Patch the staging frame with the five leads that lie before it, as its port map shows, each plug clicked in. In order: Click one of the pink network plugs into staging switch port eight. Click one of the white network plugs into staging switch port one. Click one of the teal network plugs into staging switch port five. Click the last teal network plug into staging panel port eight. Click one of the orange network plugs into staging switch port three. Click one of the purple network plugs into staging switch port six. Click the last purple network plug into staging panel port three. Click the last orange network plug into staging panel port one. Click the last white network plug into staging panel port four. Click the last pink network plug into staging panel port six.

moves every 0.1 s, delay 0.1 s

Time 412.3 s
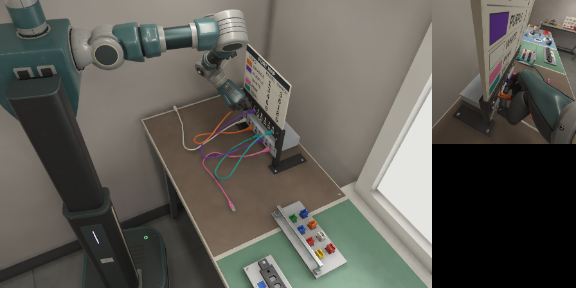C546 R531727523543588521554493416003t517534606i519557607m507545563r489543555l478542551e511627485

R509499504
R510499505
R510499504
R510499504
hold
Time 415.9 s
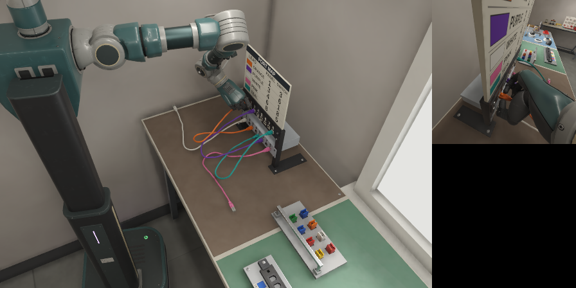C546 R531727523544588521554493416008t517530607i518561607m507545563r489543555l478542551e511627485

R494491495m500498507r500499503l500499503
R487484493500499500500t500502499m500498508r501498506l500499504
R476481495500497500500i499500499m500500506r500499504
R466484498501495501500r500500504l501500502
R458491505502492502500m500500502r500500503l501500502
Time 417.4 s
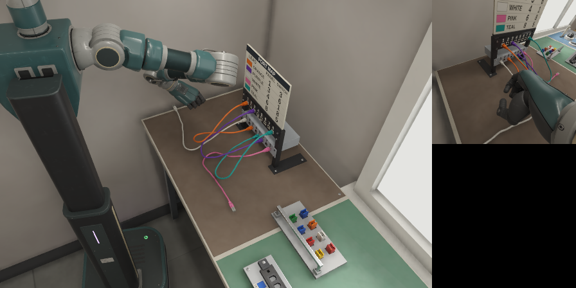C546 R479733535521589540589500454006t517532606i518562607m507543574r490540566l479539559e505661483

R472529509501486500500e488508526
R475531508501488500500e487501535
R477533509500488500500e484499540
R481533507499489500500e482500537
R484530505500491500500e482501531
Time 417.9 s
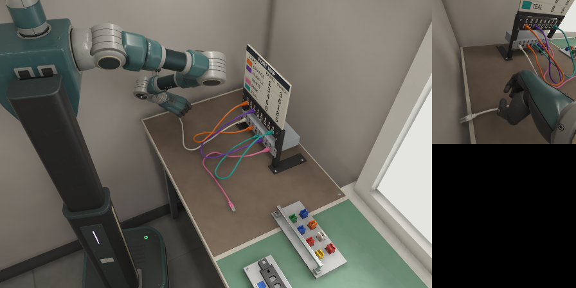C546 R464750540510589544598500478006t517532606i518562607m507543574r490540566l479539560e496667498

R488523503500493500500e485502522
R492515501500495500500e489502514
R495509500e493501509
R497505499500499500500e496500506
R497502499500499500500e497499505
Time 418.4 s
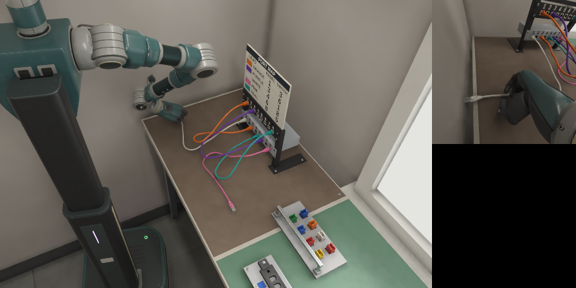C546 R458761542505589545599500489006t517532606i518562607m507543574r490540566l479539560e489668509

R498501499e499499502
hold
hold
hold
R500500500t500499500i500501500
R501501502
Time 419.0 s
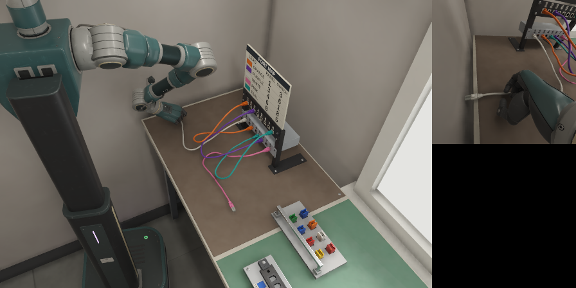C546 R458762542504589545599501490006t517532606i518562607m507543574r490540566l479539560e488668510

R503502503499500500500
R503502503
R503502503
R502502502500500499500
R503502502
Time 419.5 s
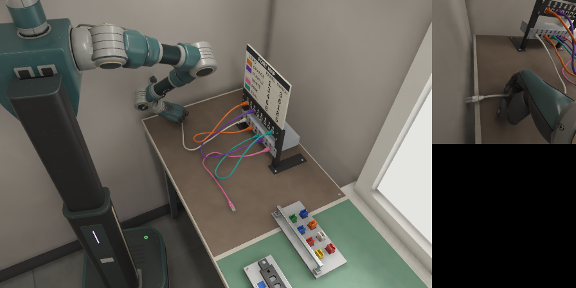C546 R459763544504590544599500490007t517531606i518563607m507543574r490540566l479539560e488668510

R503503502
R502503502499500500500
R501504502
R501504501
R501505500
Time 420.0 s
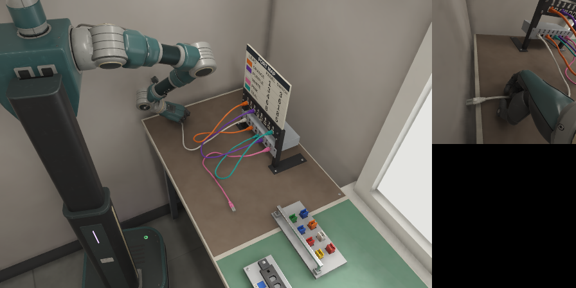C546 R461765546505590543599500490007t517531606i518563607m507543574r490540566l479539560e488668511

R500505499
R500505499
R499505499
R499505499
R499504499
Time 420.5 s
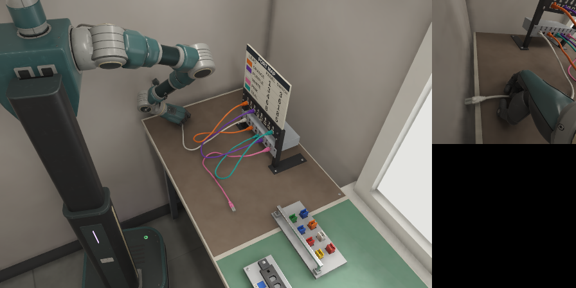C546 R461768546505590543599500490007t517531606i518563607m507543574r490540566l479539560e487670511

R499499499
Rt500500501i500500501
hold
hold
hold
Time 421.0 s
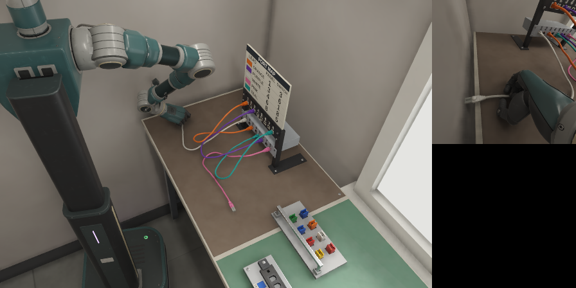C546 R461768546505590543599500490007t518531606i518563608m507543574r490540566l479539560e487670511

hold
R506499500500501500500
R514498502500502500500
R523498503501503500500
R527498504501503500500
R528499503501503500500
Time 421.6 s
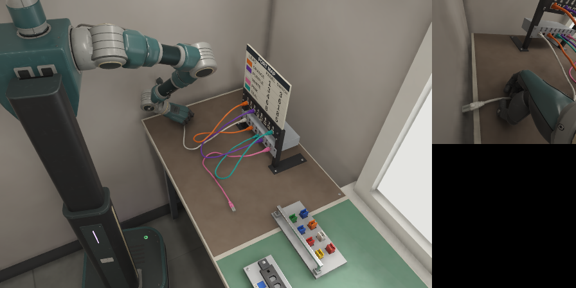C546 R466768547506590543599500487007t518531607i518563608m507543574r490540566l479539560e489668510

R528499502500503500500
R528499500500503500500
R529498498500503500500
R528499496500504500500
R527499495500504500500
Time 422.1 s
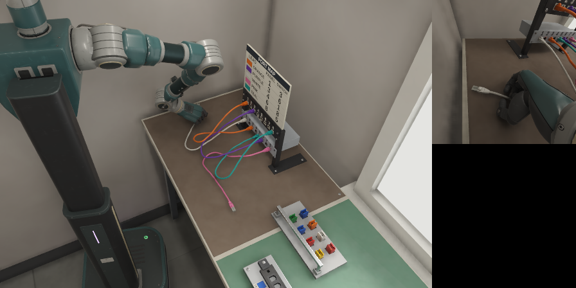C546 R483768548508590543598500481007t518531607i518563608m507543574r490540566l479539560e495662505

R521499496500503500500
R514499497
R508499498500501500500
R505499498
hold
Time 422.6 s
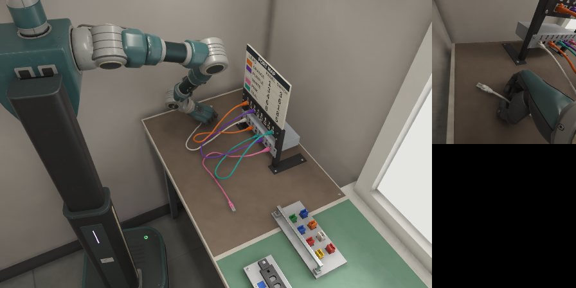C546 R492768547510590543597500478007t518531607i518563608m507543574r490540566l479539560e498660503

hold
hold
R499497504501501499500
R499495510503502499500
R502495516505503498500
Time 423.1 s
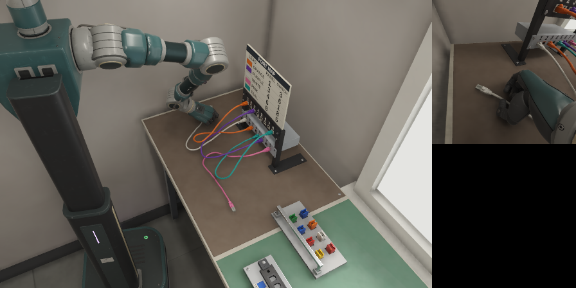C546 R492767547510590543597500477007t518531607i518563608m507543574r490540566l479539560e498660503

R504497517506503497500
R504499514505503497500
R503499509504503497500
R502499505
R500499502
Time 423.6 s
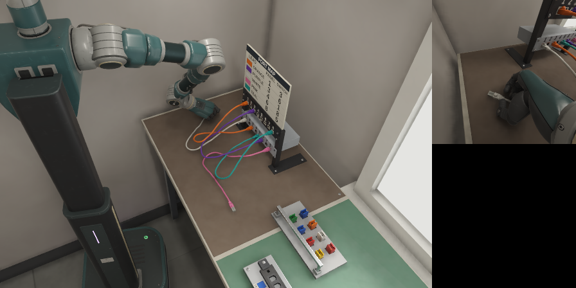C546 R495766555517585549596498472007t518531607i518563608m507543574r490540566l479539560e495662506

R500499500501500500500
hold
R500499499
hold
hold
hold
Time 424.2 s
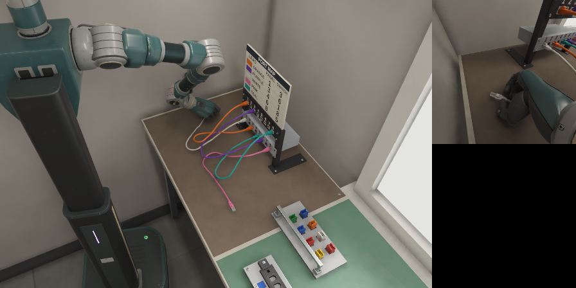C546 R495766556517585550596498471007t518531607i518563608m507543574r490540566l479539560e495662506

hold
R498500499
R497502499
R497503499
R498504499500499499500
R498504499
R498504499
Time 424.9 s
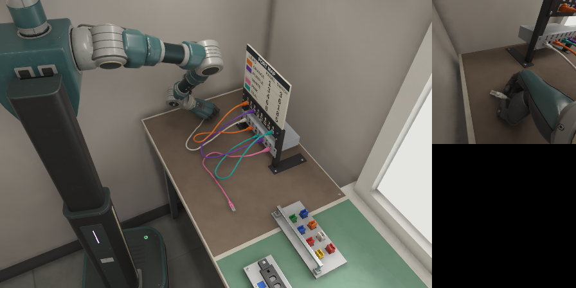C546 R494768556517585550596497472007t518531607i518563608m507543574r490540566l479539560e494663506

R499504500
R499499499
Rt499499501
R500499500
hold
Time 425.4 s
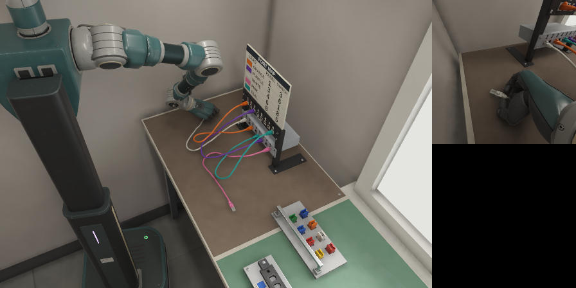C546 R494768556517585550596497472007t518531606i518563608m507543574r490540566l479539560e493664506

hold
hold
Rt500501500i500498499
Rt500505500i500495500
Ri500495500
Ri501495500
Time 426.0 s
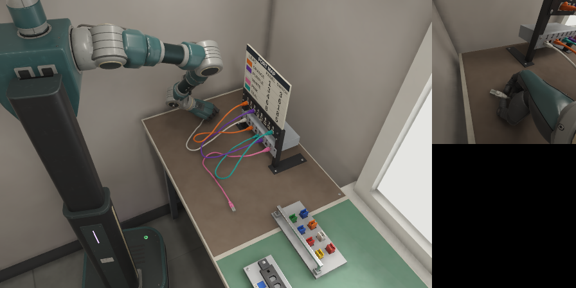C546 R494768556517585551596497472003t518534606i518560608m507543574r490540566l479539560e493664506

Ri501495500
Rt500498500i500499499
Rt501507496i502491495m500500498r500501498l500500498
R499500500t502513492i503486491m500500497r500500497l501500497
Rt501509495i502490494m500500497r500500497
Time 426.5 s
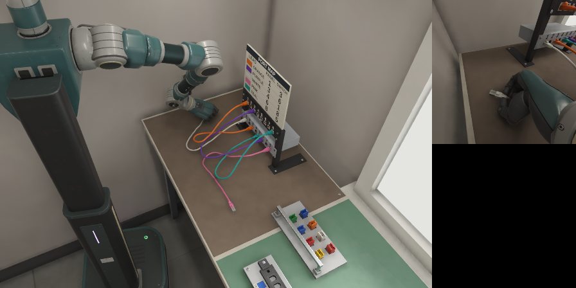C546 R494768556517585551596497472000t518535606i519557608m507543573r490540566l478539559e493664506

R500500500t501510495i502489494m500500497r500500497l501501497
Rt501509495m500500497r500500497
Rm500500497r500500497l500500498
Rt501511494i500488492m500500497r500500497l500500498
R499500499t501510495i500489493m500500497l500500498
